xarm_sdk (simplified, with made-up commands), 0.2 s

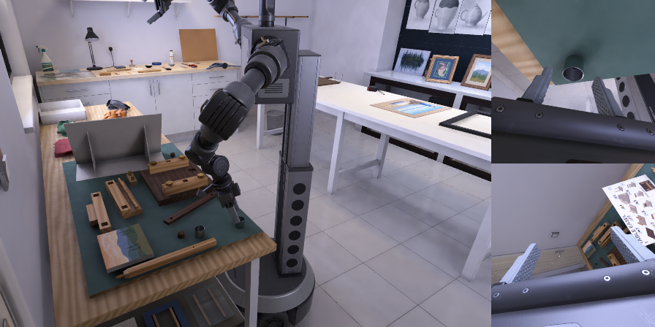R 550 -283 721, 60 62 -50, -1 -63 -78, 110. L 207 412 69, -34 3 -94, -8 -100 0, 62. Base. Camera 296 1377 736, -11 -89 -43, -99 12 1
right.set_servo_cartesian([549.9, -282.5, 721.3, -122.8, -21.9, -30.7])
right.set_gripper_position(850)
left.set_servo_cartesian([206.9, 411.6, 68.5, 179.9, 20.1, -4.9])
left.set_gripper_position(482)
base.move(0.0, 0.0, 0.0)

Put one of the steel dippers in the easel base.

right.set_servo_cartesian([549.7, -282.3, 721.5, -122.8, -21.9, -30.7])
left.set_servo_cartesian([206.3, 410.9, 66.5, 179.8, 20.0, -5.0])
